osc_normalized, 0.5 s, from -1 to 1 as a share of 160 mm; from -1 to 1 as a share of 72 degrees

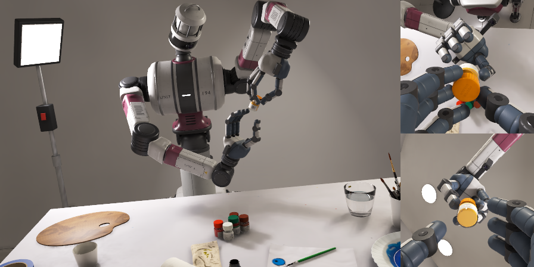R 555 214 299, 26 43 87, -60 -63 49, 44, tips 0 -32 145, 23 30 146, 0 30 146, -23 30 146. L 590 246 370, -25 -44 -86, -6 90 -44, 20, tips 0 18 145, 23 -14 147, 0 -20 146, -23 -3 145. Camera 1786 92 550, -97 -3 -22, -1 99 -10

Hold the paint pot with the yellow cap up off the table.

[0.047, 0.088, 0.185, 0.065, 0.062, 0.130, 0.48, 0.000, 0.040, -0.001, 0.000, -0.035, 0.001, 0.000, -0.035, 0.001, 0.000, -0.035, 0.001, 0.000, 0.000, 0.000, 0.000, 0.000, 0.000, 0.92, 0.000, 0.000, 0.000, 0.000, 0.000, 0.000, 0.000, 0.000, 0.000, 0.000, 0.000, 0.000]
